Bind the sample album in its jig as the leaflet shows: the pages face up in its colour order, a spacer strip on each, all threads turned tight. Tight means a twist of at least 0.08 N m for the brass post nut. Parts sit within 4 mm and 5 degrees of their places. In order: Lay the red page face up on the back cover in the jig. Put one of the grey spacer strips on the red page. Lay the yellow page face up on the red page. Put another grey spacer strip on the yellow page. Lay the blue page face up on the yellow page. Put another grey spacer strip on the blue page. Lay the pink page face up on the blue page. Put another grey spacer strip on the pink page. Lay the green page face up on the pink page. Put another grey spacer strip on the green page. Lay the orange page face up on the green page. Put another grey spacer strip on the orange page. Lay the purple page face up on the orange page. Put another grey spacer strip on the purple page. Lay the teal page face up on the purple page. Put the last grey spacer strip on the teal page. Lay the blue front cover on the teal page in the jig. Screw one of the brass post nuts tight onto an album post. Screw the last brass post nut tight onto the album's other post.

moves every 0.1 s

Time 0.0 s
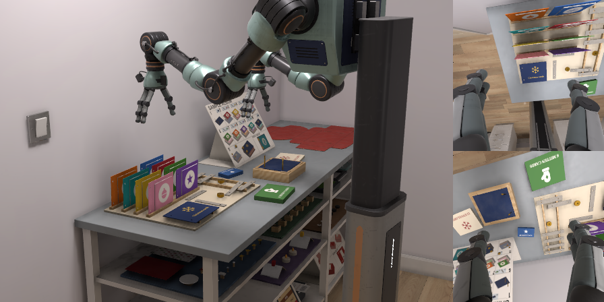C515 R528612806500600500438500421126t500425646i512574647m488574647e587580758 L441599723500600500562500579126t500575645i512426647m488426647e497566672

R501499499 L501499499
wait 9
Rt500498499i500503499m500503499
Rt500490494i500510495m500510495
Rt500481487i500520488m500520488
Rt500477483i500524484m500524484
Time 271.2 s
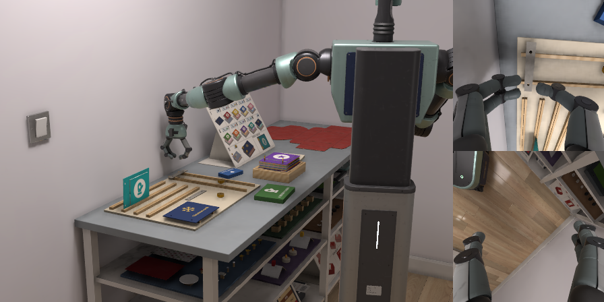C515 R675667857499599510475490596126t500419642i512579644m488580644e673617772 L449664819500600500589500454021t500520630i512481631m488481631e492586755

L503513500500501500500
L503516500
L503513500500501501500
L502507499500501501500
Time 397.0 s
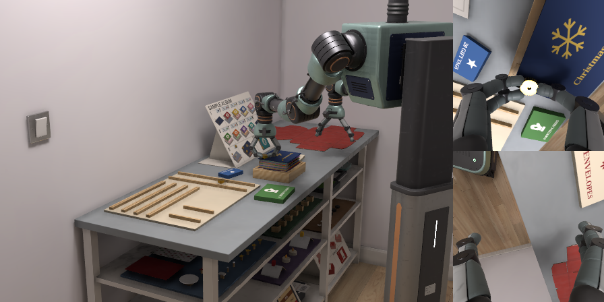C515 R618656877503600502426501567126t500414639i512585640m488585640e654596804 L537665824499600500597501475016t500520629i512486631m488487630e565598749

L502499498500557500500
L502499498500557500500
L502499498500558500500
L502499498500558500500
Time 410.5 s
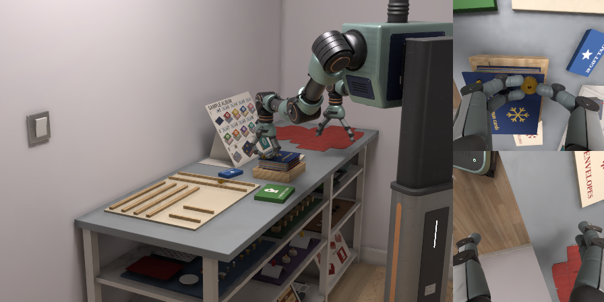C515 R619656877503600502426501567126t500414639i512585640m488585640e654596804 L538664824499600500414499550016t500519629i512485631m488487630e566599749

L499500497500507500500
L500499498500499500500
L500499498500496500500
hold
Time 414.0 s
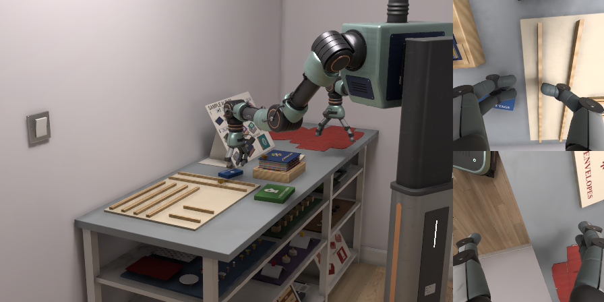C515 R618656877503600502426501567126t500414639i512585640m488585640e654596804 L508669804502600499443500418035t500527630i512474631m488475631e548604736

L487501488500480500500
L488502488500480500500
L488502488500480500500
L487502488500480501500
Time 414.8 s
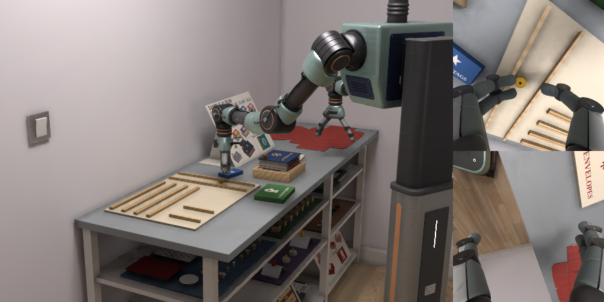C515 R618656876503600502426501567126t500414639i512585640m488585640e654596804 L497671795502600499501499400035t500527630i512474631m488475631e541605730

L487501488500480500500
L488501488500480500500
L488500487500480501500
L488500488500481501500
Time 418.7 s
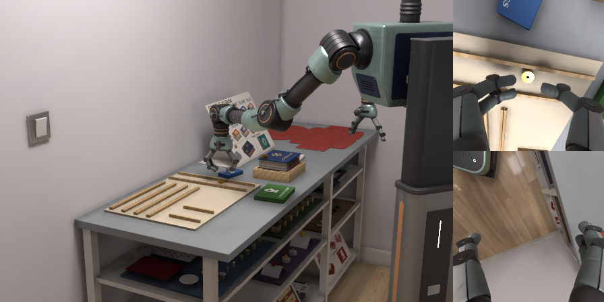C515 R655656880503600502438501578126t500414639i512585640m488585640e679596803 L494672800500600500594500465035t500527630i512474631m488475631e540603736

hold
hold
hold
hold
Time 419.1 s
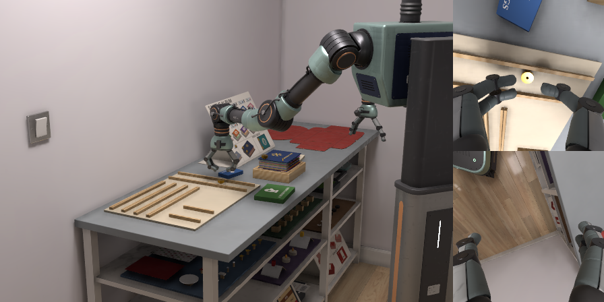C515 R655656880503600502438501578126t500414639i512585640m488585640e678596803 L494671800500600500594500465035t500527630i512474631m488475631e540603736

hold
hold
hold
hold
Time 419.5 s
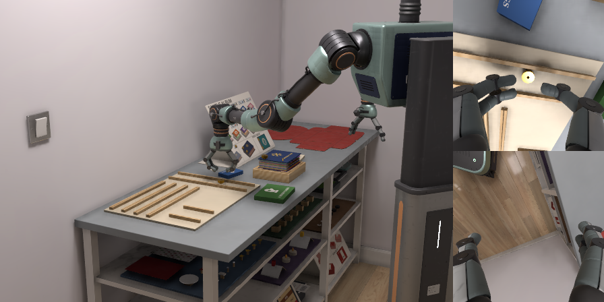C515 R655656880504600502438501578126t500414639i512585640m488585640e678596803 L494672800500600500594500465035t500527630i512474631m488475631e540603736

hold
hold
hold
L500507497
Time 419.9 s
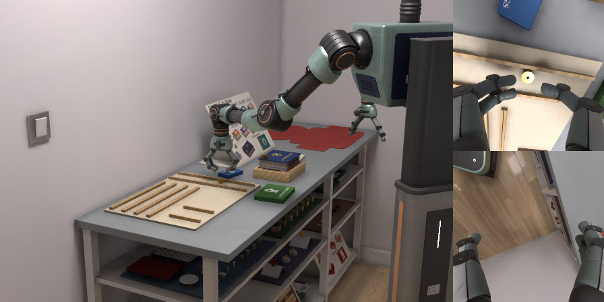C515 R655656880504600502438501578126t500414639i512585640m488585640e678596803 L494672800500600500594500465035t500527630i512474631m488475631e540603736

L499516495
L500519495
L500516497
L501515498
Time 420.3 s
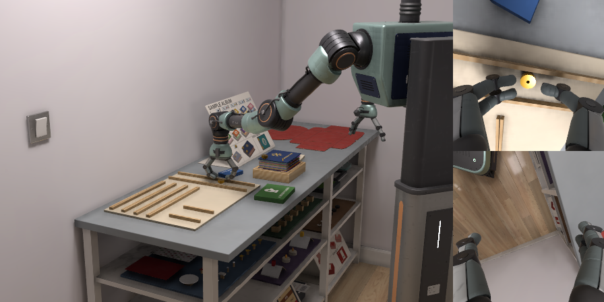C515 R655656880504600502438501578126t500414639i512585640m488585640e678596803 L493679799500600500594500465035t500527630i512474631m488475631e540602737

L501512499
L501506500
hold
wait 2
Lt500494500i500505500m500505500
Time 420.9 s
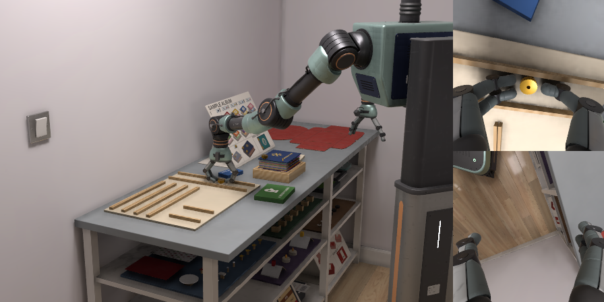C515 R655656880504600502438501578126t500414639i512585640m488585640e678596803 L493683799500600500594500465035t500527630i512474631m488475631e541601739

hold
Li500505500m500505500
Lt500498500i500505500m500505500
Lt500498500i500505500m500505500
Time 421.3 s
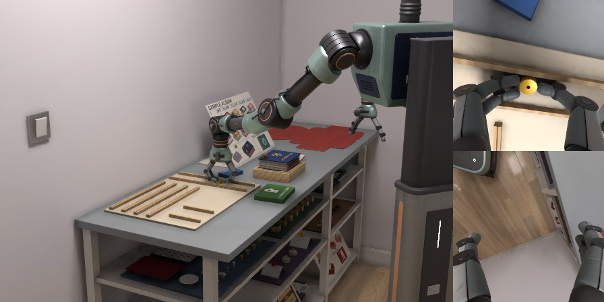C515 R655656880504600502438501578126t500414639i512585640m488585640e678596803 L493683799500600500594500465023t500521630i512480631m488481631e541601739

Lt500498500i500505500m500505500
Lt500497500i500505500m500505500
Lt500501500i500500499m500505500
Li500500499m500505500
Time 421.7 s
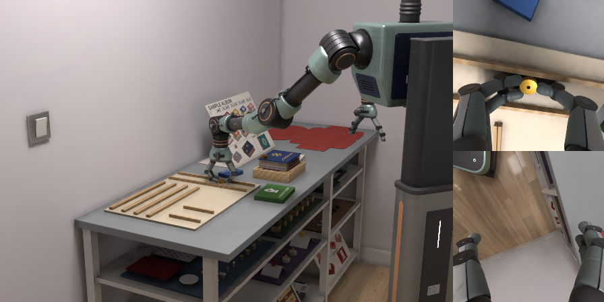C515 R655656880504600502438501578126t500414639i512585640m488585640e678596803 L493683799500600500594500465018t500520630i512483631m488486631e541601739

Lt500499499i500502499m500500499
Lt500495498i500504499m500501499
Lt500496498i500503499m500500499
Li500503499m500501499
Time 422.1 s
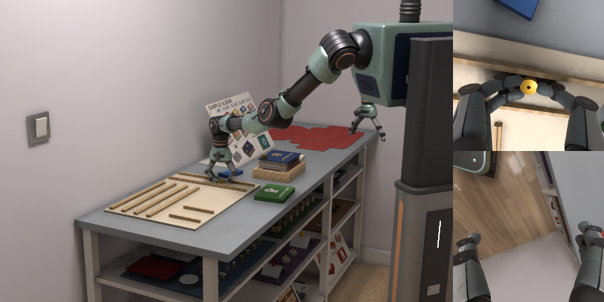C515 R655656880504600502438501578126t500414639i512585640m488585640e678596803 L493683799500600500594500465017t500519629i512484631m488487631e541601739

Lt500497499i500504499m500502499
hold
Li500504498
hold
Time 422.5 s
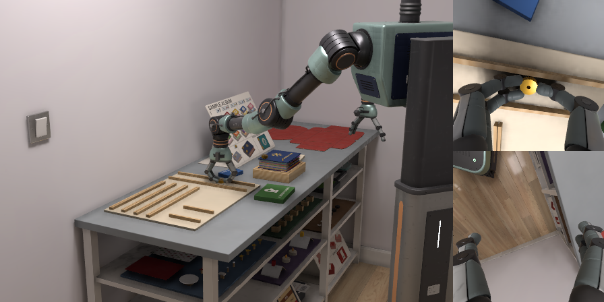C515 R655656880504600502438501578126t500414639i512585640m488585640e678596803 L493683799500600500594500465017t500519629i512484631m488487630e541601739

L501496499
L501490499
L501481499
L503472498
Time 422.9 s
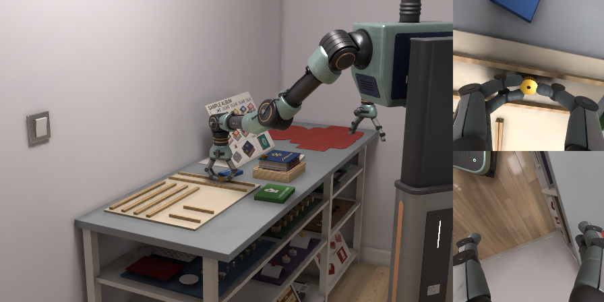C515 R655656880504600502438501578126t500414639i512585640m488585640e678596803 L493680799500600500594500465017t500519629i512484631m488487630e540602737

L513469501500502500500
L531474504500506500500t500496499i500504498
L546479508500509500500t500496498i500505497
L553482510500511500500m500503498
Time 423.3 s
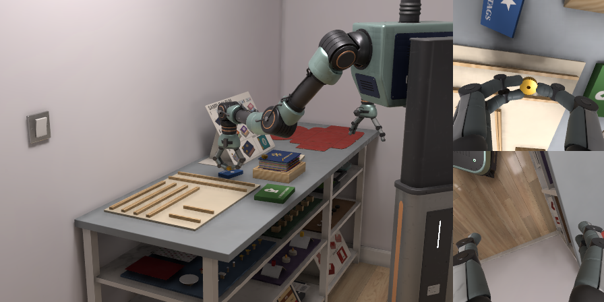C515 R655656880504600502438501578126t500414639i512585640m488585640e678596803 L504669801499600500591501458017t500519629i512484631m488487630e545608731

L554484510500512499500t500495498i500506497
L553485510500512499500
L554485510500511500500
L554485510500511500500t500497499i500505498m500503499
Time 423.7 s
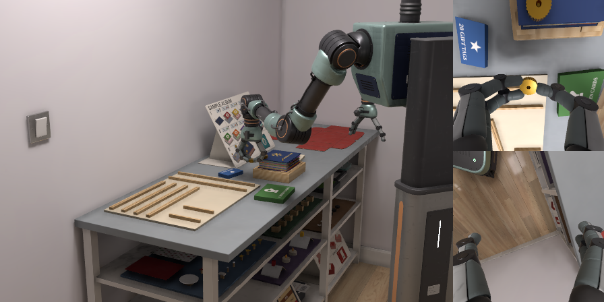C515 R655656880504600502438501578126t500414639i512585640m488585640e678596803 L526663805500600501582501443016t500519629i512484631m488487630e557614732

L552485510499511500500m500502499
L549486509499511500500
L542488508500509500500
L532491505500507499500i500505497
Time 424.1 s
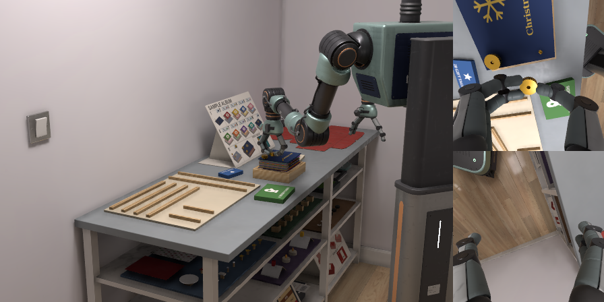C515 R655656880504600502438501578126t500414639i512585640m488585640e678596803 L546657809499600501573501432017t500519629i512484631m488487630e573617736

L518494502
L508497500
hold
hold
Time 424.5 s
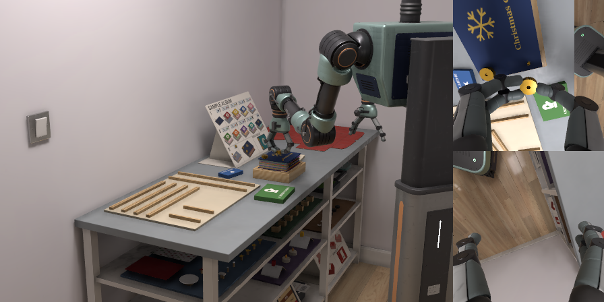C515 R655656880504600502438501578126t500414639i512585640m488585640e678596803 L551656810500600500571500429017t500519629i512484631m488487630e577617737

hold
hold
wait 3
L500499499500501500500
L500500499
